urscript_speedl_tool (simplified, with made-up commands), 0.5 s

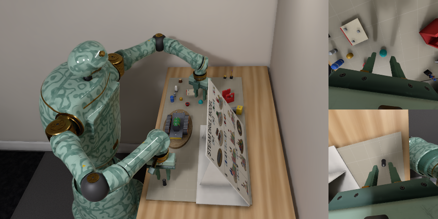R -110 1087 873, 0 100 -1, -99 0 13, 29. L 84 1100 1399, -1 100 0, 80 1 -60, 40. Base. Camera 1152, -6 64 76, 100 10 0

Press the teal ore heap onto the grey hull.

right: speedl(in_tool([0.000, 0.000, 0.000, 0.00, 0.00, 0.00]), a=5)
right: rq_move(185)
left: speedl(in_tool([-0.002, -0.002, 0.023, 0.00, 0.00, 0.00]), a=5)
left: rq_move(162)
set_base([0.000, 0.000, 0.000])
